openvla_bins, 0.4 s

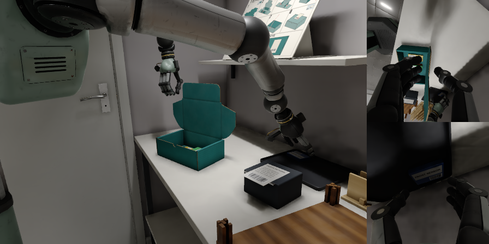R 452 91 915, 61 68 41, -15 -41 90, 80, tips 0 -49 145, 23 48 147, 0 48 147, -23 49 147. L -45 -142 1112, 15 97 17, 72 -22 66, 25, tips 0 23 145, 23 -21 147, 0 -20 146, -23 -21 147. Base. Camera 1186, -6 -96 -26

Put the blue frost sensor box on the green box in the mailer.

127 129 129 128 128 128 163 128 128 128 128 128 128 128 128 128 128 128 128 128 128 128 128 128 128 52 128 128 128 128 128 128 128 128 128 128 128 128 128 128 128
